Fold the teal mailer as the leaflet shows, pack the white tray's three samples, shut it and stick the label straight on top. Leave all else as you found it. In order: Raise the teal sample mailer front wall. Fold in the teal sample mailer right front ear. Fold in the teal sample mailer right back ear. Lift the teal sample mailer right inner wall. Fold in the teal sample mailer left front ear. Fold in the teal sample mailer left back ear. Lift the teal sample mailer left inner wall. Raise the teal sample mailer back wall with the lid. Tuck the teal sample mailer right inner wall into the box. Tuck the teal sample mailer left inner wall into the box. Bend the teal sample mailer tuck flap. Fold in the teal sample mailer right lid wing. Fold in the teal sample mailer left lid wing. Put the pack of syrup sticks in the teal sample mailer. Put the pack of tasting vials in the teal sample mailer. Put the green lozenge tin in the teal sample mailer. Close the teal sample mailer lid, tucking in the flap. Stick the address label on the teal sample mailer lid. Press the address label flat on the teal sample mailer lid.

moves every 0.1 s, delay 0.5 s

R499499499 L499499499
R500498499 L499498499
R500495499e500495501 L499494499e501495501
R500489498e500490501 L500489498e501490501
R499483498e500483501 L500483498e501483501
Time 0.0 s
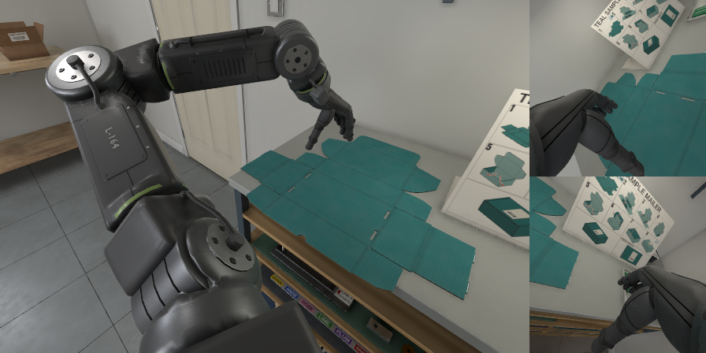C539 R586572274500600500592500539081t513490603i518589604m503590605r489590602l476588586e577502194 L534564358500600500408500461081t513510603i518411604m503410605r489410602l476412586e439530336 E567539

R499477498e500478500 L500477498e501478500
R499471498e500475500 L499471498e501475501
R499466499e499472499 L499466499e501473501
R499468499e500472500 L499467499e501473501
R499470499e500472500 L500469499e501472501
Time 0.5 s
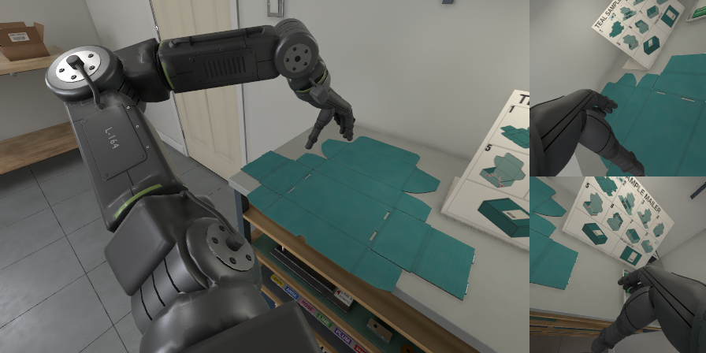C539 R586572274500600500592500539081t513490603i518589604m503590605r489590602l476588586e577501194 L534563358500600500408500461081t513510603i518411604m503410605r489410602l476412586e439529336 E567539

R500472499e500473501 L500472498e501472501
R500472499e500473501 L500472498e500473500
R500473498e500473501 L499473498e500473500
R499472498e500473501 L499472499e500473500
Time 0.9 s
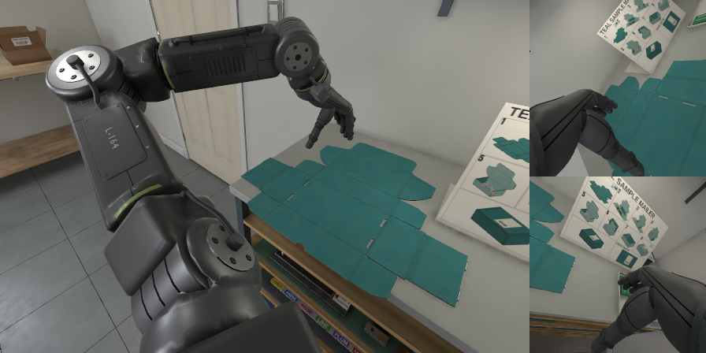C539 R586571274500600500592500539081t513490603i518589604m503590605r489590602l476588586e577502194 L533562358500600500408500461081t513510603i518411604m503410605r489410602l476412586e439530336 E567539

R499473498e500473501 L499472499e500473500
R499472499e500473501 L499471499e501473501
R499473499e500473501 L499472498e500473501
R499471499e500473501 L500471498e501473501
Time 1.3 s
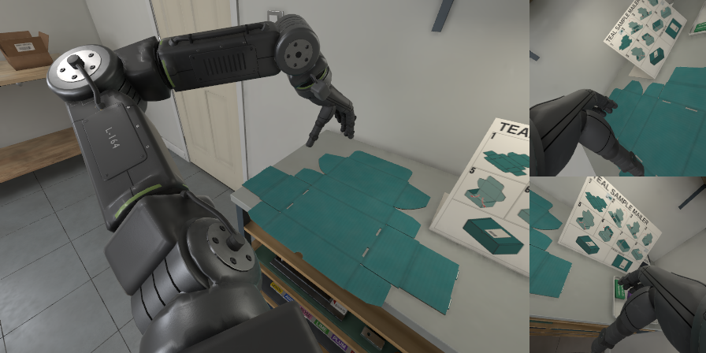C539 R586570274500600500592500539081t513490603i518589604m503590605r489590602l476588586e577502194 L534562358500600500408500461081t513510603i518411604m503410605r489410602l476412586e439530336 E567539

R499472498e501473501 L500472498e500473501
R500472498e501472501 L500472498e500472501
R500470498e500471501 L499470499e500471500
R500470499e500471501 L499470499e500471500
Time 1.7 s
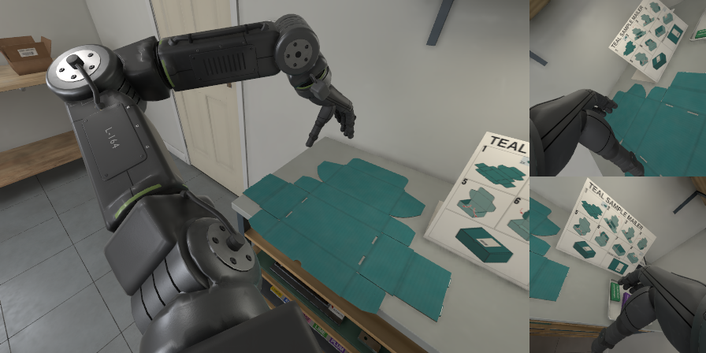C539 R586570274500600500592500539081t513490603i518589604m503590605r489590602l476588586e577502194 L534562358500600500408500461081t513510603i518411604m503410605r489410602l476412586e439530336 E567539

R499471499e500472501 L499471499e500472500
R499472499e500473501 L499471498e500473501
R499473498e500473501 L499472498e500473501
R499472498e500473501 L500471498e500473501
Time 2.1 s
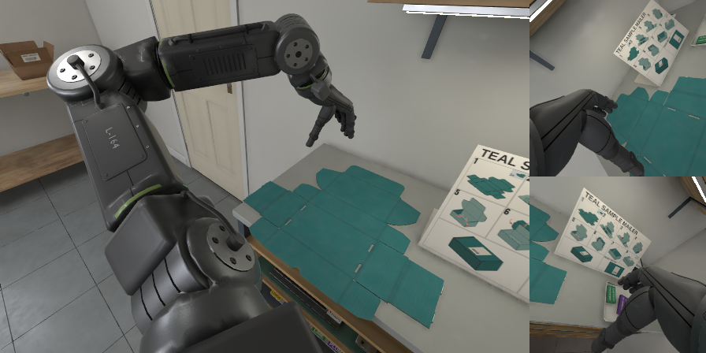C539 R586570274500600500592500539081t513490603i518589604m503590605r489590602l476588586e577501194 L534562358500600500408500461081t513510603i518411604m503410605r489410602l476412586e439529336 E567539

R499472498e500473501 L500472498e501473501
R499473498e500473501 L499473498e500473500
R500476498e501474502 L499476499e500473500
R500480498e501476503 L499480499e499475500
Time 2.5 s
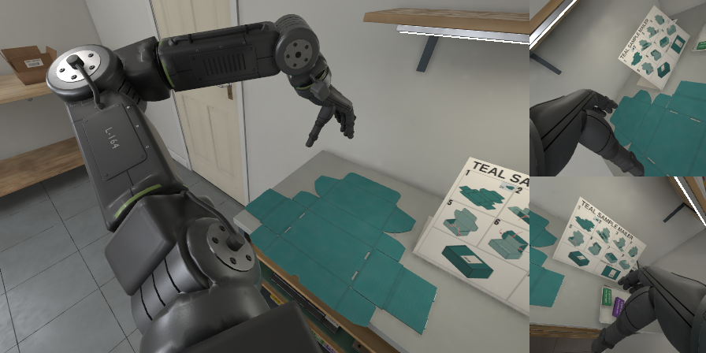C539 R586570274500600500592500539081t513490603i518589604m503590605r489590602l476588586e577501194 L534562358500600500408500461081t513510603i518411604m503410605r489410602l476412586e439529336 E567539

R499486499e501483503 L499486498e500482500
L500492498
hold
R500498498
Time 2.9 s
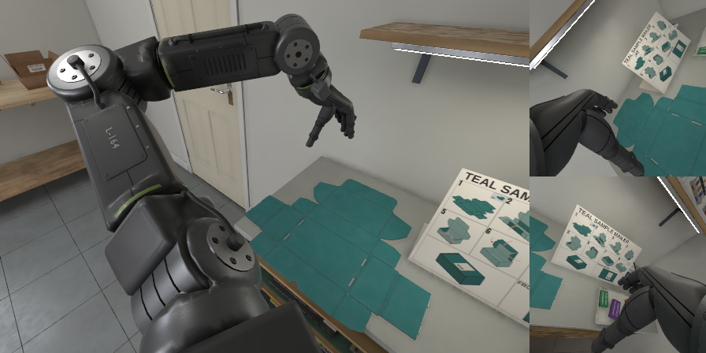C539 R585570274500600500592500539081t513490603i518589604m503590605r489590602l476588586e577502193 L534562358500600500408500461081t513510603i518411604m503410605r489410602l476412586e439530336 E567539

hold
hold
hold
hold
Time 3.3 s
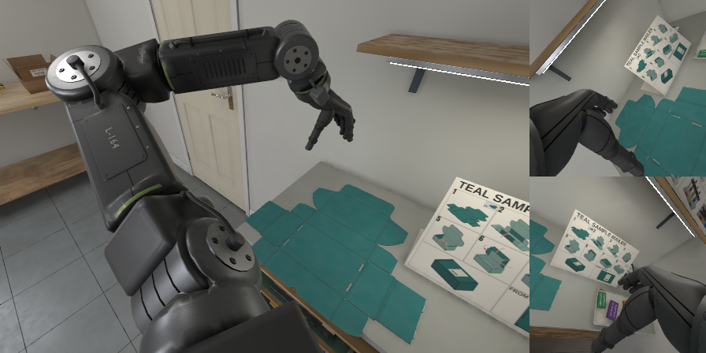C539 R585572274500600500592500539081t513490603i518589604m503590605r489590602l476588586e577502194 L534564358500600500408500461081t513510603i518411604m503410605r489410602l476412586e439530336 E567539

E490503
E467509
E434518
E401527
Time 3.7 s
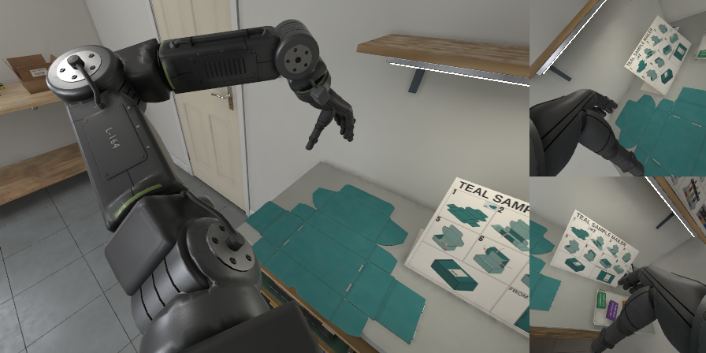C539 R586572274500600500592500539081t513490603i518589604m503590605r489590602l476588586e577502194 L534564358500600500408500461081t513510603i518411604m503410605r489410602l476412586e439530336 E567539

L499499498 E373535
E356540
E350542
E357540
E376534
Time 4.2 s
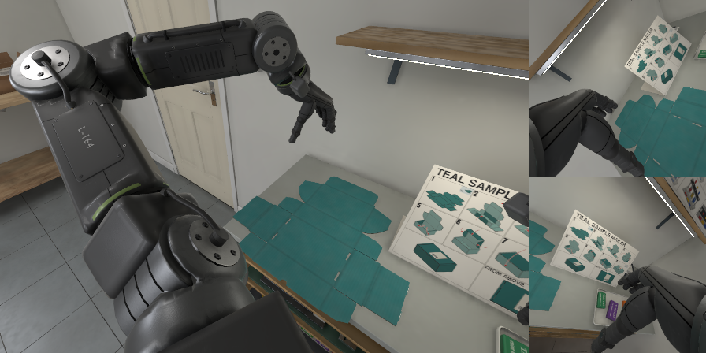C540 R580571284500600500587500549081t513490603i518589604m503590605r489590602l476588586e581501203 L519563361500600500413500451081t513510603i518411604m503410605r489410602l476412586e428530329 E561540

E405526
E441516
hold
hold
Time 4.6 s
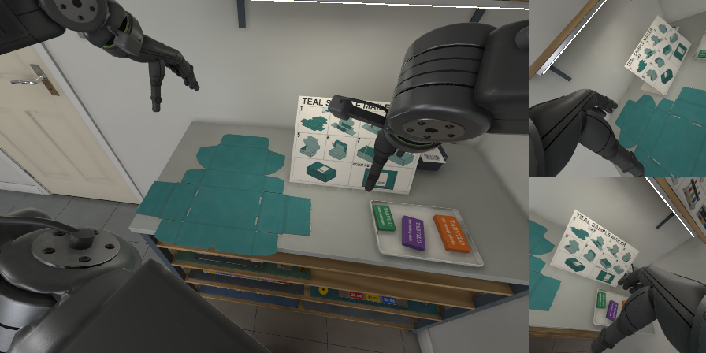C551 R531568323500600500540500592081t513490603i518589604m503590605r489590602l476588586e580498259 L436559348500600500460500408081t513510603i518411604m503410605r489410602l476412586e382526267 E524551

hold
hold
hold
hold
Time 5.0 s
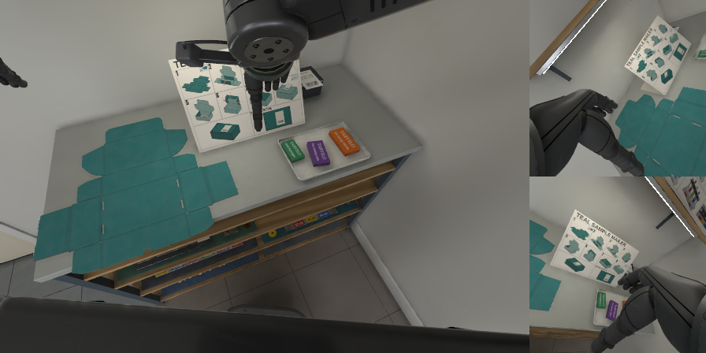C557 R493566330500600500502500600081t513490603i518589604m503590605r489590602l476588586e563496289 L396557316500600500498500400081t513510603i518411604m503410605r489410602l476412586e377524221 E501557

hold
L502502500500501501500
L506510504499503502500
L511523511497507503500
L519538517496512504500e487522532
L527553523495517505500e483535542
L537567525496521505500
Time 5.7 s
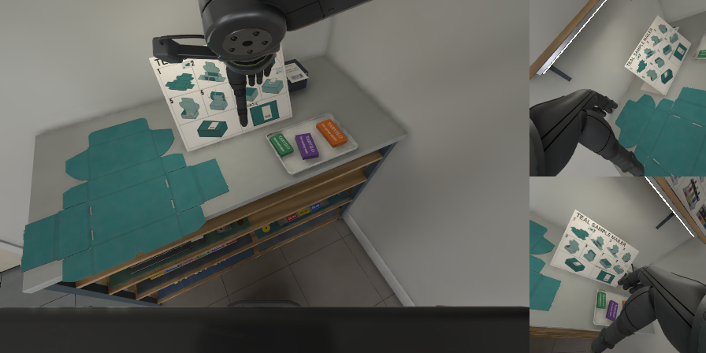C557 R491566330500600500500500600081t513490603i518589604m503590605r489590602l476588586e562496291 L394557314500600500500500400081t513510603i518411604m503410605r489410602l476412586e378524218 E500557

L548578524497524505500
L560585520499525503500
L570587514501526501500e501585550
L579585507503524498500e511596542
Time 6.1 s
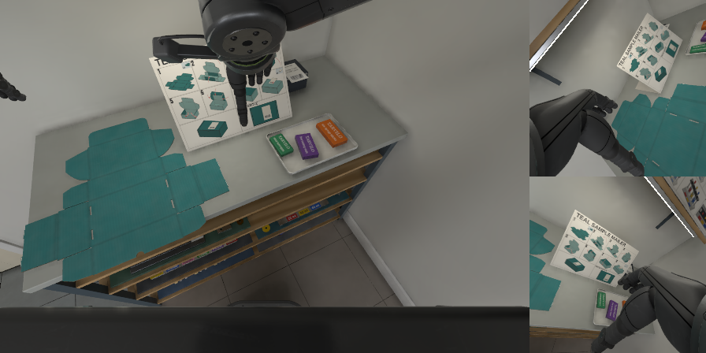C557 R491565330500600500500500600081t513490603i518589604m503590605r489590602l476588586e562496291 L398568319496600496489495401081t513510603i518411604m503410605r489410602l476412586e374529227 E500557

L584580499506522495500e522601530
L586570492508517493500e532602516
L583558487509513491500e540598502
L577546483509508490500e546589492
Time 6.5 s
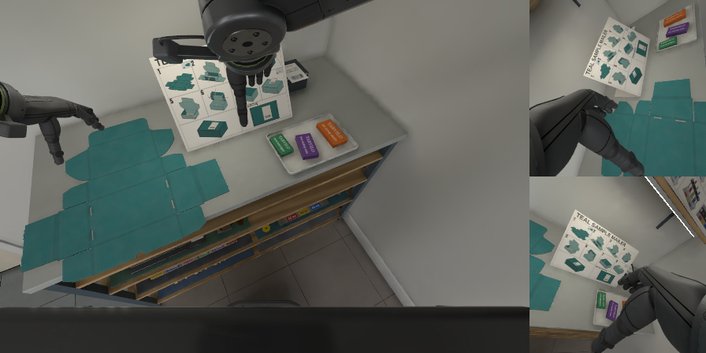C557 R491566330500600500500500600081t513490603i518589604m503590605r489590602l476588586e562496290 L415595326490599495463491407081t513510603i518411604m503410605r489410602l476412586e371551244 E500557

L567534482508504490500e548577483
L556524484507501491500e547564479
L544516486506499492500e542549478
R501500499 L532510489505498494500e533535481
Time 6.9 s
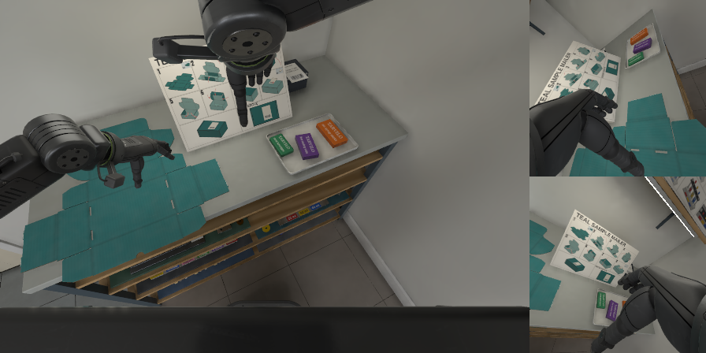C557 R491566329500600500500500600081t513490603i518589604m503590605r489590602l476588586e562496290 L438617326495600502445498416081t513510603i518411604m503410605r489410602l476412586e376575251 E500557

L520505493503498496500e522522487
L511502496
hold
hold
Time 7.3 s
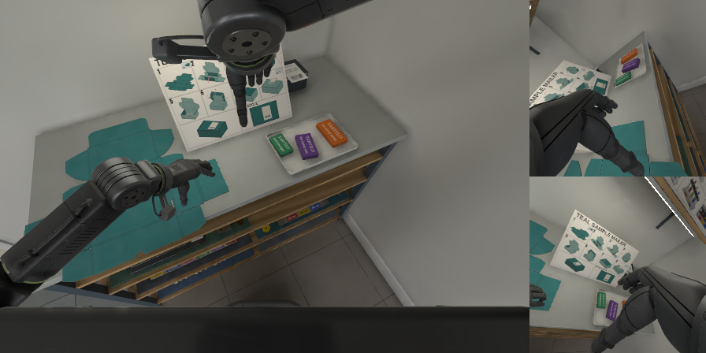C557 R491566329500600500500500600081t513490603i518589604m503590605r489590602l476588586e561496291 L461629322507599511442513420081t513510603i518411604m503410605r489410602l476412586e394605246 E500557

hold
hold
hold
L501499498
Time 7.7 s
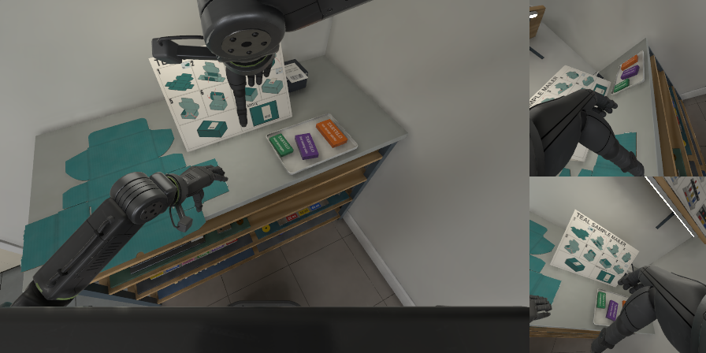C557 R491566330500600500500500600081t513490603i518589604m503590605r489590602l476588586e561496291 L466630320510599514444517419081t513510603i518411604m503410605r489410602l476412586e400611243 E500557

hold
L501499498
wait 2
B500503504
B499514515
B497527528
B496535536
B496533535
B497521523
